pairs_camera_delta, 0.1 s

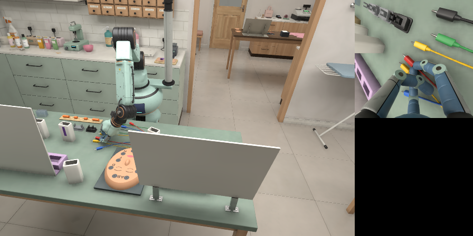R -405 106 1178, -65 54 53, 72 67 20, 12, tips 0 28 101, 7 3 143, -7 3 143. Base. Camera 755, 4 -84 -54

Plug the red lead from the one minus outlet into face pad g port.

position x=+11 y=-19 z=-15 rotation rx=-0.7 ry=+0.9 rz=-1.4 grip=-12 thumb thumb_x=+0 thumb_y=+0 thumb_z=+0 index index_x=-9 index_y=-2 index_z=-5 middle middle_x=+9 middle_y=-1 middle_z=-5 | base forward=+0 left=+0 turn_left=+0.0
